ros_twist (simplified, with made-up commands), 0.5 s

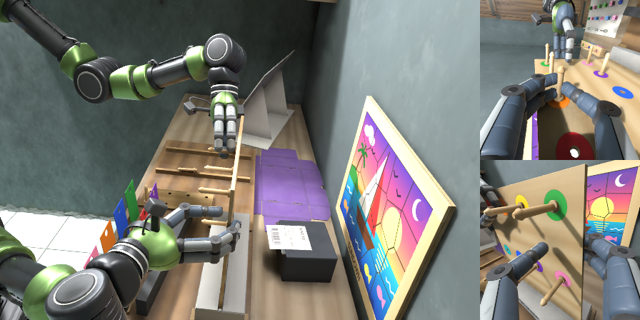R 632 -391 228, 91 42 -1, 42 -91 0, 35, tips 0 -25 145, 12 28 148, -12 28 148. L 646 -245 282, -7 -96 -25, 5 25 -97, 1, tips 0 9 144, 12 -9 146, -12 -9 146. Base. Camera 565 -846 614, 16 85 -50, 99 -13 9

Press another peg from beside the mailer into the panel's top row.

right_twist: {linear: {x: -0.002, y: 0.000, z: 0.000}, angular: {x: 0.00, y: 0.00, z: 0.00}}
right_gripper: {position: 0.023}
right_thumb: {thumb_x: 0.000, thumb_y: 0.000, thumb_z: 0.000}
right_index: {index_x: 0.000, index_y: -0.011, index_z: -0.004}
right_middle: {middle_x: 0.000, middle_y: -0.012, middle_z: -0.005}
left_twist: {linear: {x: 0.002, y: 0.000, z: 0.001}, angular: {x: 0.00, y: 0.00, z: 0.00}}
left_gripper: {position: 0.000}
left_thumb: {thumb_x: 0.000, thumb_y: 0.000, thumb_z: 0.000}
left_index: {index_x: 0.000, index_y: 0.000, index_z: 0.000}
left_middle: {middle_x: 0.000, middle_y: 0.000, middle_z: 0.000}
cmd_vel: {linear: {x: 0.000, y: 0.000}, angular: {z: 0.000}}
